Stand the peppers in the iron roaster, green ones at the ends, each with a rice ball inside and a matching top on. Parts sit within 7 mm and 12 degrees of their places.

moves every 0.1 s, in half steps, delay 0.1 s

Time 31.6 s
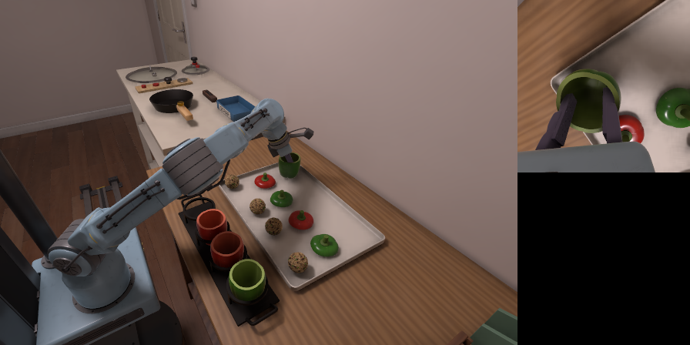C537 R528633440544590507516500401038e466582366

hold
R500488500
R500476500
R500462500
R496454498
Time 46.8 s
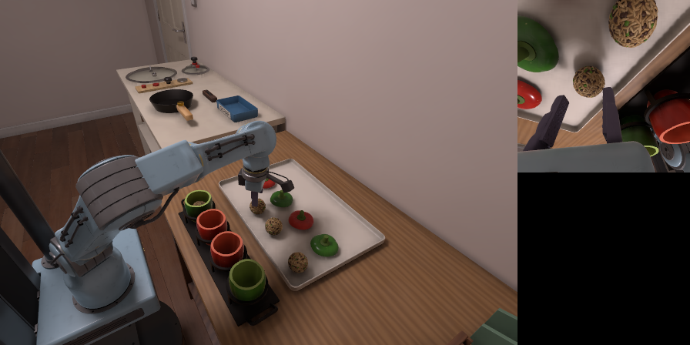C537 R497633392499600499476499403049e446570331

hold
R498506502
R498514502
R500518500
R500516500
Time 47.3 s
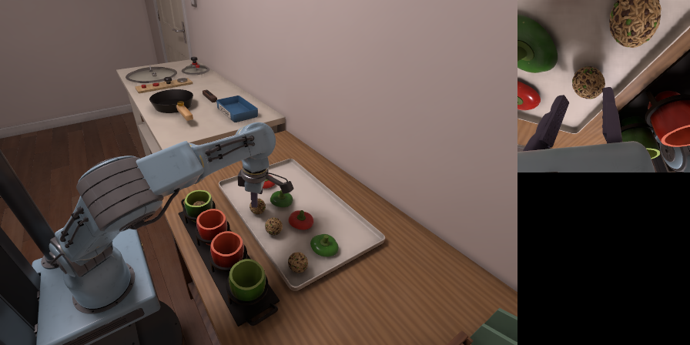C537 R497635393499600499476499403049e447571331

R500510504
R502504506
hold
hold
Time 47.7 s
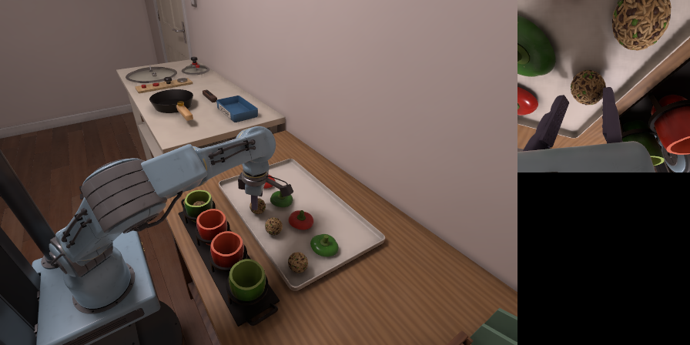C537 R497637393499600499476499403049e448572331

R500500500500500500485
hold
hold
hold
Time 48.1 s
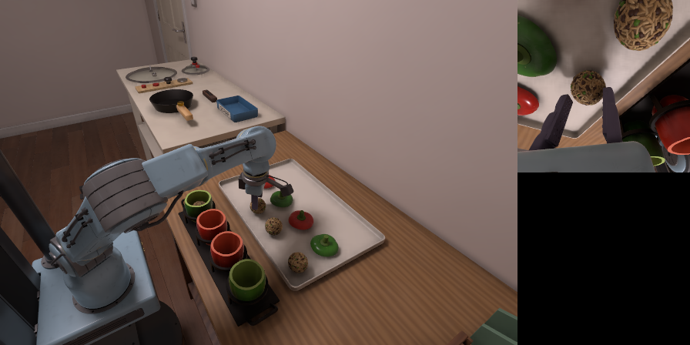C537 R498637393499600499476499403040e448572331

R500498500500500498491
hold
R500500500500500500500
R500500500500500500496
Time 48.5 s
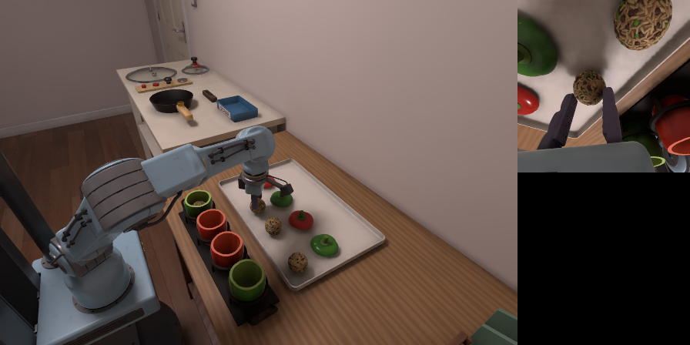C537 R497637393500600499476499403036e448571331

hold
hold
hold
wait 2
R500488500
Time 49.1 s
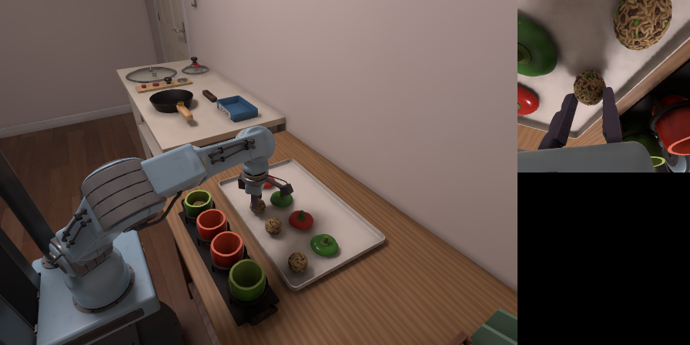C537 R497637393500600499476499403036e448571331

R500476500
R500462500
R498454498
R483452487502500500500e470482490
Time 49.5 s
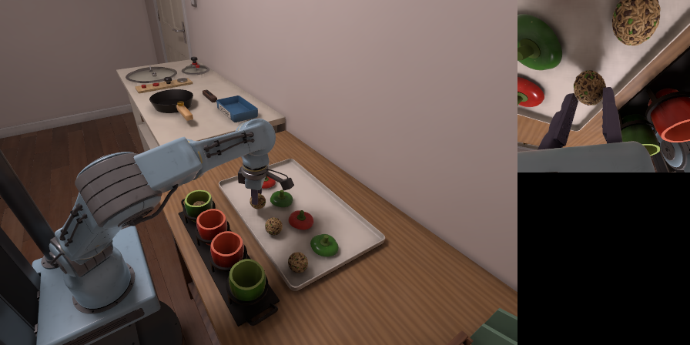C537 R497630393500600500476500403036e444568332

R468454472504500500500
R452456457506502500500
R439458449508502498500
R433464442508502498500e415482439
